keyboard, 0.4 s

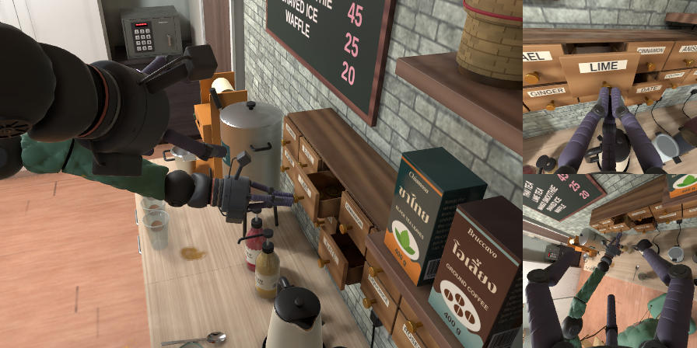R -88 244 473, 39 54 75, 77 25 -58, 102. L 62 592 796, 99 14 3, 9 -50 -86, 6. Camera 700, 0 55 84, 100 0 0

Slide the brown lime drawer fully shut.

L> d37 w11 z2
